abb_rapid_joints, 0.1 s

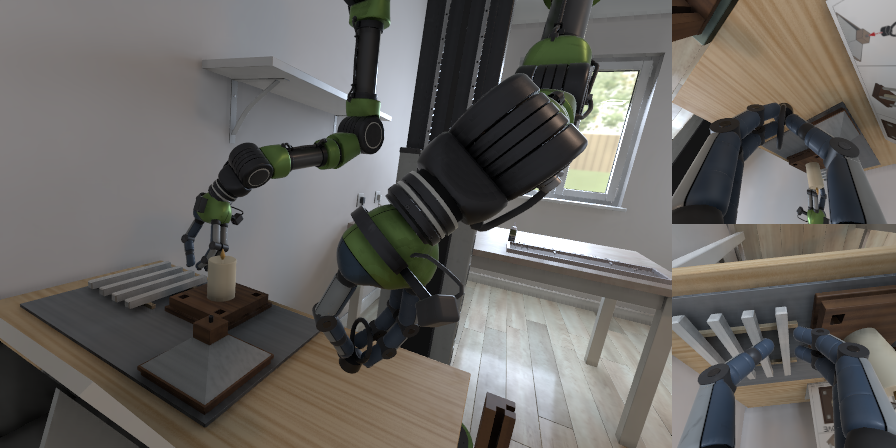R joints 21 -11 90 -37 -53 -87, 435 -385 64, 36 4 -93, 0 100 5, 22, tips 0 -20 145, 12 19 146, -12 19 146. L joints -7 26 54 43 -60 131, 621 57 129, -17 -23 -96, 69 -72 4, 5, tips 0 10 145, 12 -12 148, -12 -11 147. Torso joints 813. Base. Camera 907 157 314, -88 -42 -20, -45 89 11
T_ROB_R: MoveAbsJ [20.6,-11.3,90.1,-36.6,-52.6,-86.6], vmax, fine, tool0;
T_ROB_R: g_MoveTo 21.5;
T_ROB_R: Set_thumb [0.0,-20.0,145.4];
T_ROB_R: Set_index [11.5,18.6,146.5];
T_ROB_R: Set_middle [-11.5,18.7,146.4];
T_ROB_L: MoveAbsJ [-6.6,26.4,53.9,43.4,-60.1,130.7], vmax, fine, tool0;
T_ROB_L: g_MoveTo 4.6;
T_ROB_L: Set_thumb [0.0,10.4,145.1];
T_ROB_L: Set_index [11.5,-12.0,147.9];
T_ROB_L: Set_middle [-11.5,-10.6,147.4];
Set_torso [813.1];
Set_base [0.0,0.0,0.0];

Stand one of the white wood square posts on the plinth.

T_ROB_R: MoveAbsJ [20.4,-9.4,82.7,-39.5,-48.4,-82.0], vmax, fine, tool0;
T_ROB_R: Set_thumb [0.0,-19.7,144.9];
T_ROB_R: Set_index [11.5,19.5,146.4];
T_ROB_R: Set_middle [-11.5,19.4,146.4];
T_ROB_L: MoveAbsJ [-6.7,26.5,53.7,43.4,-60.0,130.7], vmax, fine, tool0;
T_ROB_L: g_MoveTo 0.0;
T_ROB_L: Set_thumb [0.0,-19.5,126.2];
T_ROB_L: Set_index [11.5,15.0,132.9];
T_ROB_L: Set_middle [-11.5,15.4,133.4];
Set_base [0.0,-0.1,0.0];
